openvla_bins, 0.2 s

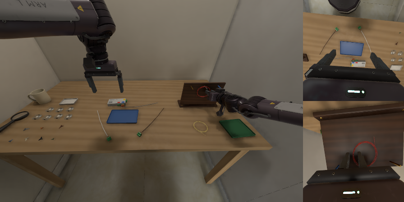R 381 -59 682, -3 -34 94, -100 2 -2, 24. L -193 -51 462, 0 79 61, -100 1 -1, 110. Base. Camera 1289, 0 -79 -61

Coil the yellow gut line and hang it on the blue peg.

129 129 123 128 128 128 56 128 128 128 128 128 128 255 128 128 128
